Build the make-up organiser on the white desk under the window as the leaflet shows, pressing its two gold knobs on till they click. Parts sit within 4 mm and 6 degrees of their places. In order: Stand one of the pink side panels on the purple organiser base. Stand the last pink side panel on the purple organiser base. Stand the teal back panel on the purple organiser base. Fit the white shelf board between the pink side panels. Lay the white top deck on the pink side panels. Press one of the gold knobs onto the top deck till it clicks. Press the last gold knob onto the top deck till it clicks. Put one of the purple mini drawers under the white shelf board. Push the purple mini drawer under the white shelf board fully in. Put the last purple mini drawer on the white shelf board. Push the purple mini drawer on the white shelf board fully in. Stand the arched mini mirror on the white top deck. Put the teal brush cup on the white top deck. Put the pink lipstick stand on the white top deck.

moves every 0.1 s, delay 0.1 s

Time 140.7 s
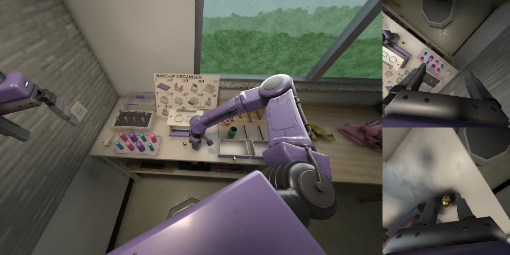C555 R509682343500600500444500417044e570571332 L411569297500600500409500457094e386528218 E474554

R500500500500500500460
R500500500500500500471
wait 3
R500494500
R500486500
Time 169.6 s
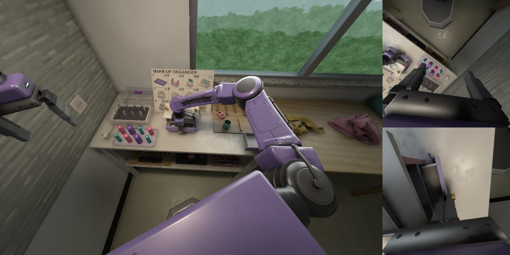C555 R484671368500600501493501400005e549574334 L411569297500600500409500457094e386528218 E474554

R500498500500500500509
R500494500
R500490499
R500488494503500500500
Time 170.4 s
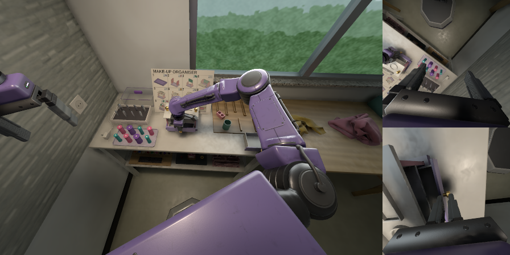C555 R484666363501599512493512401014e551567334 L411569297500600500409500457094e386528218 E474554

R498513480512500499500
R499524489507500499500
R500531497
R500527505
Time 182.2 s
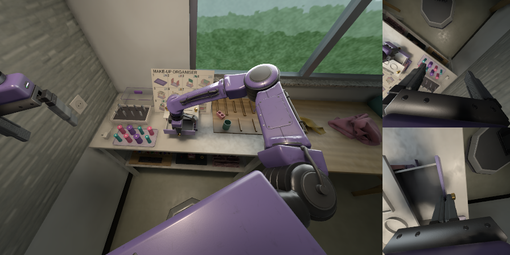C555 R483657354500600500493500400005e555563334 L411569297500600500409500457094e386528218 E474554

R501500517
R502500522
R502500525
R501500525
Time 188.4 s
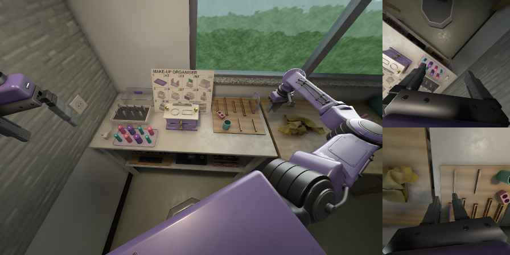C555 R623644380501600502400501492030e617581295 L411570297500600500409500457094e386528218 E474554

R541496507499512501500
R527496506500508499500
R514497503
hold
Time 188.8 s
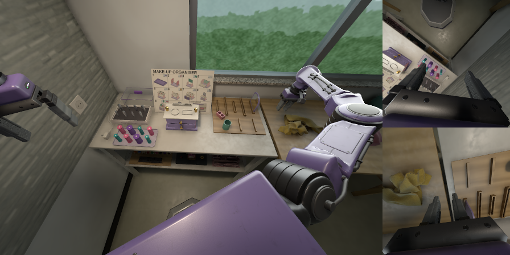C555 R637643382499600500400499507030e613573302 L411570297500600500409500458094e386528218 E474554

hold
hold
hold
B504500500
B514500500
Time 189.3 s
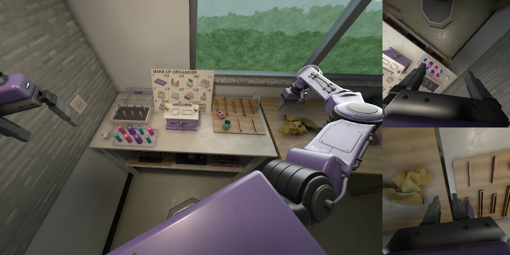C555 R638643382500600500400500507030e612572303 L411570297500600500409500457094e386528218 E474554

B529500500
B543500500
B554500500
B560500500
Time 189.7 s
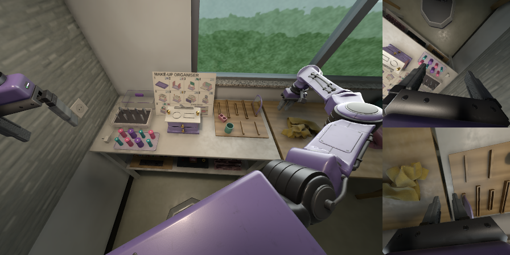C554 R637642383500600501400500507030e612573305 L411569298500600501409500457094e385528220 E474554

B560500500
B556500500
B548500500
B536500500
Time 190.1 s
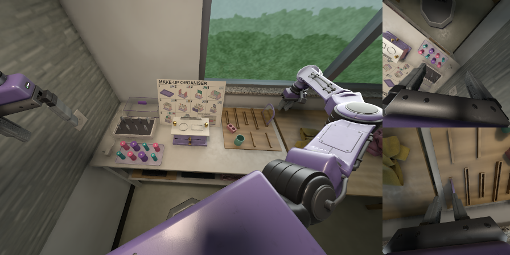C555 R638643382500600500400500507030e613572302 L411570297500600500409500457094e386528217 E474554

B520500500
hold
hold
hold
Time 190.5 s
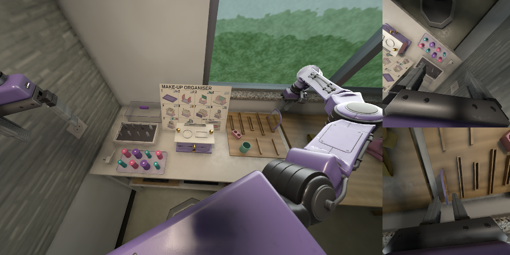C555 R638643382501600500400501507030e613572302 L411570297500600500409500458094e386528217 E474554

hold
hold
hold
hold
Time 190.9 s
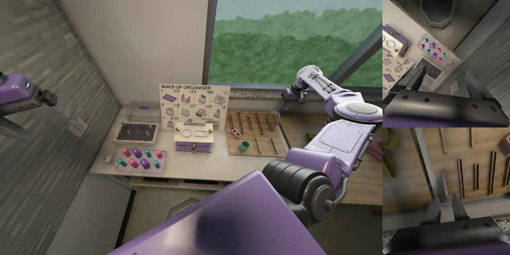C555 R638643382500600500400500507030e612572303 L411570297500600500409500457094e386528218 E474554

hold
R500506499
R500514501
R500525502
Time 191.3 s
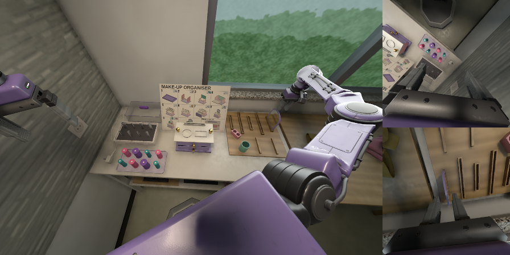C555 R637643382500600500400500507030e612572304 L411570297500600500409500457094e386528219 E474554

R500530502
R500529500
R500522500
R500512500
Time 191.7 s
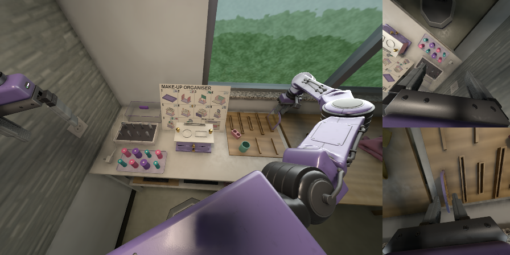C555 R637653382500600500400500507030e609573307 L411570297500600500409500458094e386528218 E474554

hold
hold
R500500500500500500470
hold
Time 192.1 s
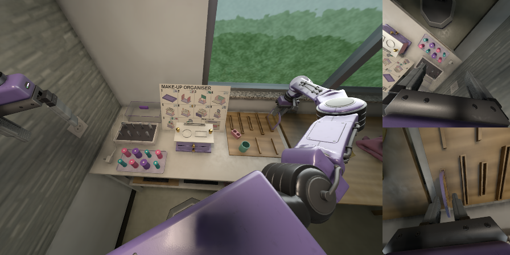C555 R637656383500600500400500507030e608573309 L411570297500600500409500457094e386528218 E474554

hold
hold
hold
hold
R500494499
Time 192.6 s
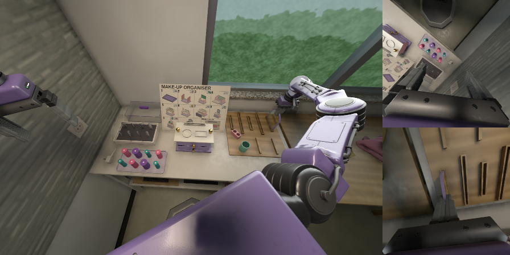C555 R638656383501600500400501507005e608573309 L411570297500600500409500457094e386528218 E474554

R500487499
R497474499500499500500
R491466498500497500500
R475464495500492501500
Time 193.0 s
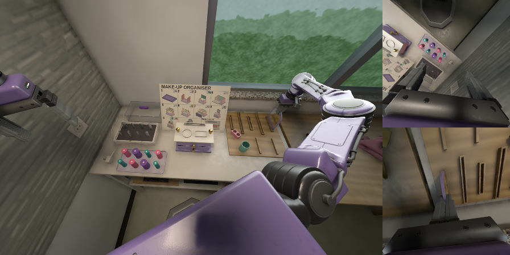C555 R637650382501600500400501506005e610572307 L411570297500600500409500458094e386528218 E474554

R460468492500486501500
R446469491500481500500
R438468489500478500500
R433466488500477500500
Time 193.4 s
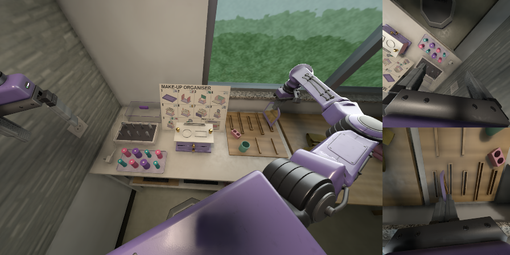C555 R622638380500600501401500489005e616579297 L411570297500600500409500457094e386528218 E474554

R431466488500477500500
R431466488499476500500
R431468487499476500500
R430469487499476500500
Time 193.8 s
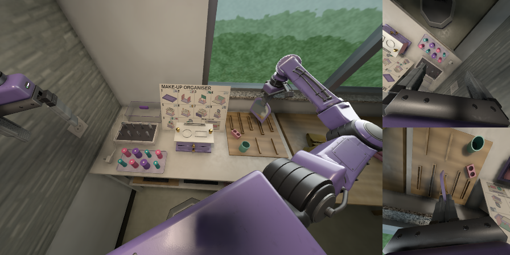C555 R598626376501600501408501460005e617582294 L411570297500600500409500457094e386528218 E474554

R429470487499476501500
R427474487499475501500
R426480486499474501500
R424488486500474500500
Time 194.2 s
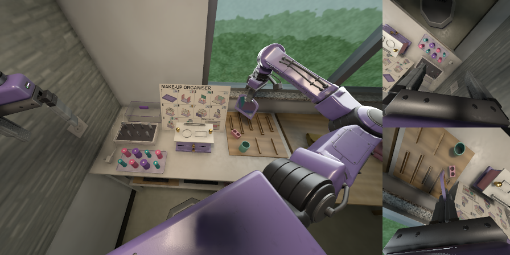C555 R572615372501600501424501435005e615573299 L411570297500600500409500457094e386528218 E474554

R424494486500474501500
R423499486499474501500e470467527
R423502486499473501500
R422503485499473501500
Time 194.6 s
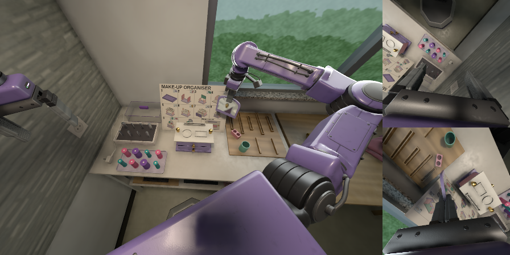C555 R542613368501600501453502412005e603557311 L411570297500600500409500457094e386528218 E474554

R423503485500474501500
R428503486500476501500e454481526
R435504488500478501500e456488523
R449511490499483501500
